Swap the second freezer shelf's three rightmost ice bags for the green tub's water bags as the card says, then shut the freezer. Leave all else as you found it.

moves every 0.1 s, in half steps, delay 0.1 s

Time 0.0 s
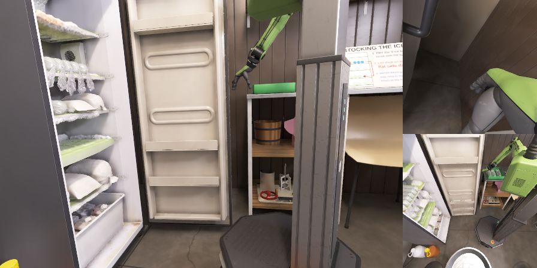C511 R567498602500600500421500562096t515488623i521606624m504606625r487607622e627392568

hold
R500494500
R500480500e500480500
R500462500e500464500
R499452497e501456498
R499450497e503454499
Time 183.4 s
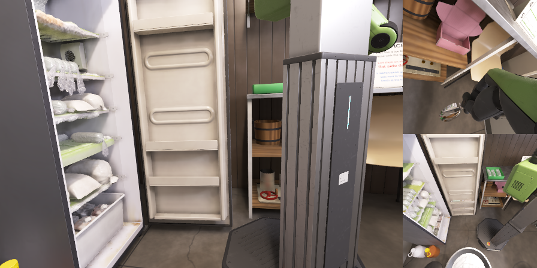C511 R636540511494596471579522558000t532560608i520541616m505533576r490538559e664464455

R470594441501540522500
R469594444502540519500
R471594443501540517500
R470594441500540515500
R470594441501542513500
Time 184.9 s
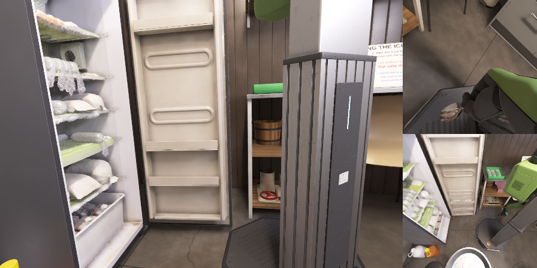C511 R615599474452588501586547481000t532560608i520541616m505533576r490538559e629480445

hold
hold
B500500503
B500500510
B501500518
B501500525
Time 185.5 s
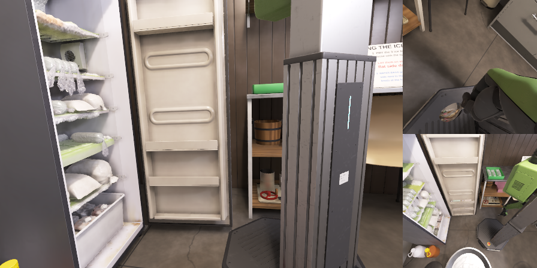C511 R615599475452588500586547483000t532560608i520541616m505533576r490538559e629480447

B501500532
R498500501 B501500539
B502500545
B502500551
B502500557
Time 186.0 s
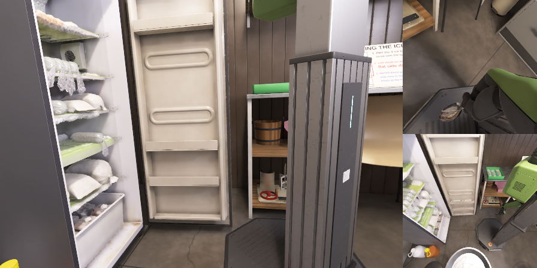C511 R608599480452588493588547496000t532560608i520541616m505533576r490538559e626480454

B502500563
B502500567
B502500572
B502500576
B503500580
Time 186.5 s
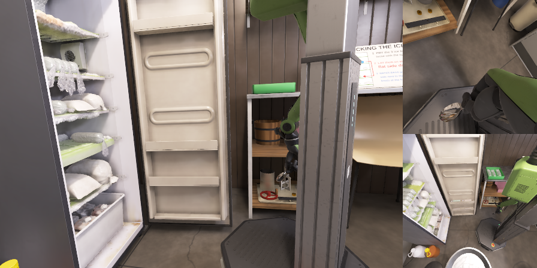C511 R593599487456588480586547520000t532560608i520541616m505533576r490538559e619480466

B503500583
R500500500500498500500 B503500585
B503500587
B503500589
B503500589
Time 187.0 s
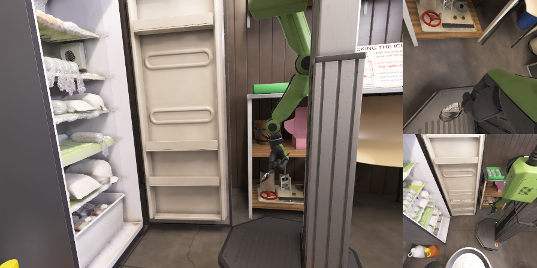C511 R576599490465588467575547546000t532560608i520541616m505533576r490538559e606480477

B503500589
B503500588
B503500587
B503500586
B503500584
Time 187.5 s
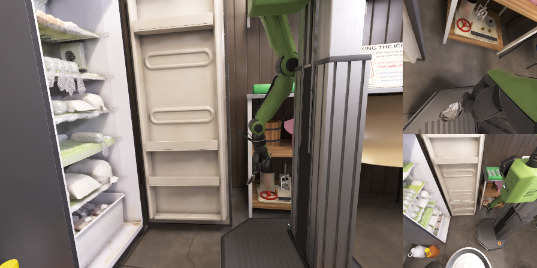C511 R559599487475588459559547565000t532560608i520541616m505533576r490538559e591480484

B503500581
B503500576
B503500572
B502500568
B502500562
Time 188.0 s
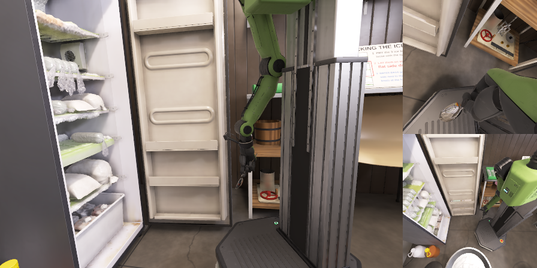C511 R545599481487588454540547579000t532560608i520541616m505533576r490538559e576480486

B502500557
B502500551
B502500545
B501500538
B501500531
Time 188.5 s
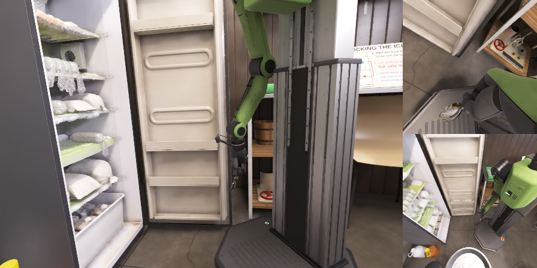C511 R537599475496588452525547584000t532560608i520541616m505533576r490538559e566480486

B501500524
B501500517
R500498500500502500500 B500500510
hold
hold
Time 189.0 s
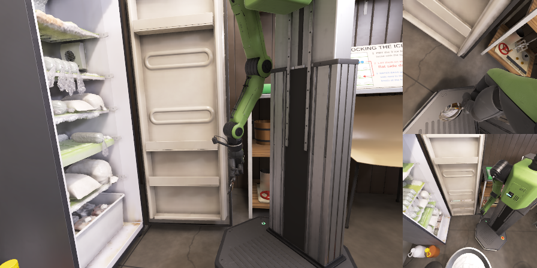C511 R534599472498588452521547586000t532560608i520541616m505533576r490538559e564480485

hold
B500500500
E501488
E502469
E503452
E503454
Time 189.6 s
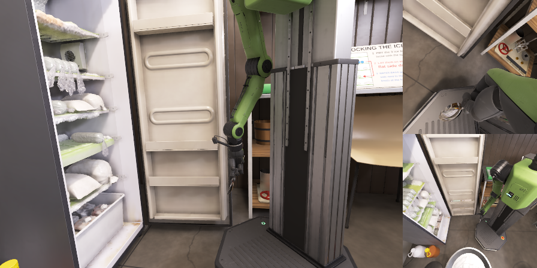C511 R534599472498588452521547586000t532560608i520541616m505533576r490538559e564480485

hold
hold
hold
hold
hold
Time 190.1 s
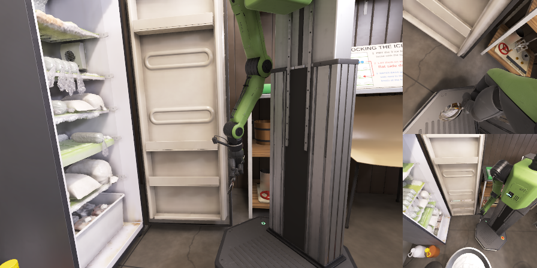C511 R534599472498588452521547586000t532560608i520541616m505533576r490538559e564480485

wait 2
R469478509503496501500
R439458521506494504500
R418442528509492505500
R416438527511490504500
R411436527511490506500
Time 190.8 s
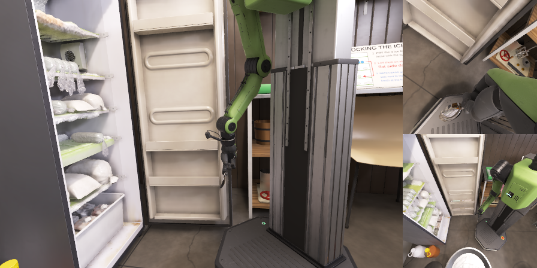C511 R522590477498590456516544589000t532560608i520541616m505533576r490538559e563479492

R414436528511490506500
R414434528511490506500
R416432527512492508500
R416432527512492508500
R416430527514492507500
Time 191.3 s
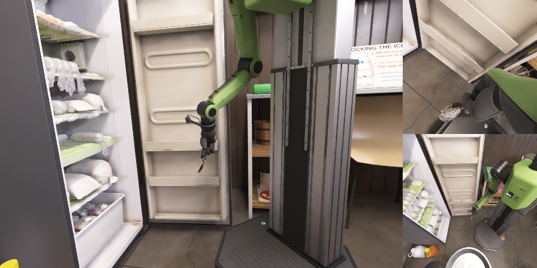C511 R497571485496594467505534594000t532560608i520541616m505533576r490538559e555477501

R416430527514492507500
R416430527515492509500
R418430528515492509500
R416428529515494509500
R418428528516496511500
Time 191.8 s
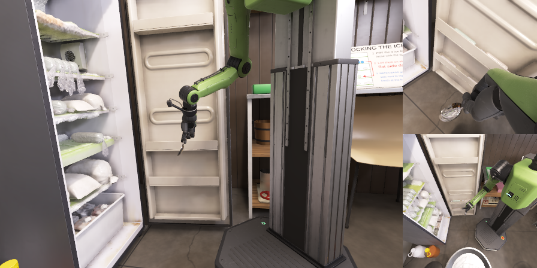C511 R478555491492597477497523597000t532560608i520541616m505533576r490538559e543475509

R418428528514496511500
R420426527514496511500
R422426526514498511500
R420424527514500511500
R423426528514500511500
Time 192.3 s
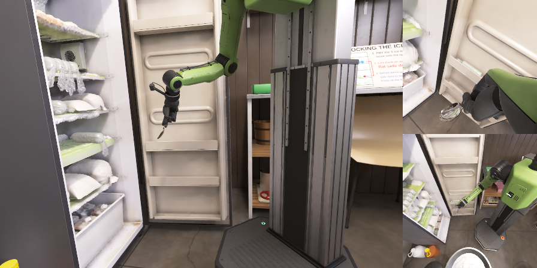C511 R457536498482598489493510599000t532560608i520541616m505533576r490538559e529471514

R423424528513500514500
R425424527511502515500
R425422527511504515500
R425422527511504515500
R427422528509504516500
